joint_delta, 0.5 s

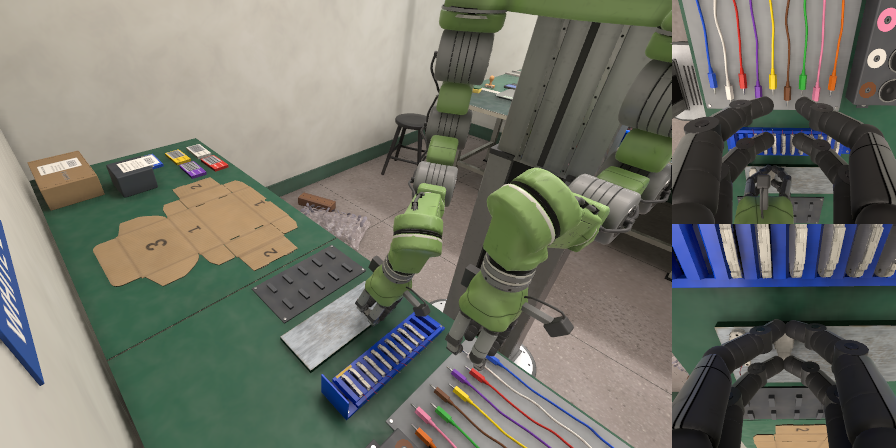R joints -29 1 47 60 100 153 137, 481 -48 33, 1 -27 -96, 100 2 0, 0, tips 20 -5 147, 18 9 148, -18 6 147, -18 -7 147. L joints -3 -12 91 39 109 161 -68, 506 173 163, 1 0 -100, 100 0 1, 18, tips 19 17 147, 18 -17 146, -18 -17 146, -18 16 146. Torso joints 662. Base. Camera 897 277 636, -55 -60 -59, -75 66 2

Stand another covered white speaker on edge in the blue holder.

R553453522536502491452500t499513493i500481490m500482491r500518491 Lt500500500i500500500m500500500r500500500 B500500500
